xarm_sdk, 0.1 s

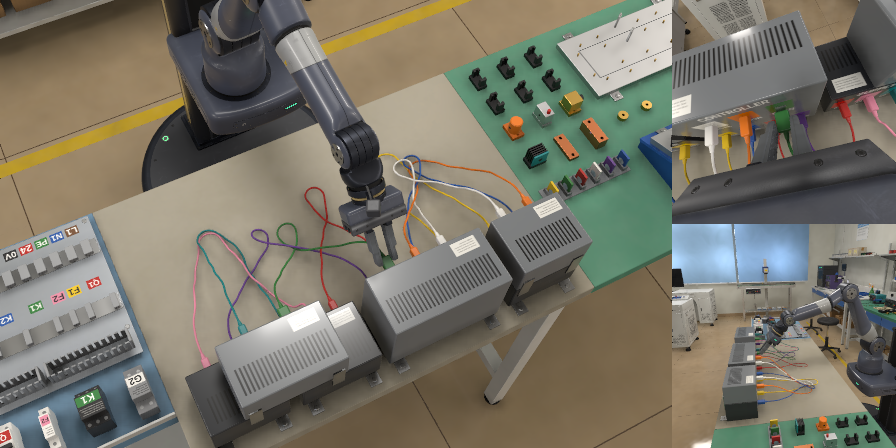R 717 24 126, 63 -2 -77, -1 -100 1, 20. Base. Camera 1267 -398 1503, -42 24 -88, 46 89 2
arm.set_servo_cartesian([716.8, 24.3, 126.3, 179.0, -39.4, 0.0])
arm.set_gripper_position(153)
base.move(0.0, 0.0, 0.0)

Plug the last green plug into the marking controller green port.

arm.set_servo_cartesian([720.1, 24.3, 126.6, 179.0, -39.6, 0.0])
arm.set_gripper_position(0)
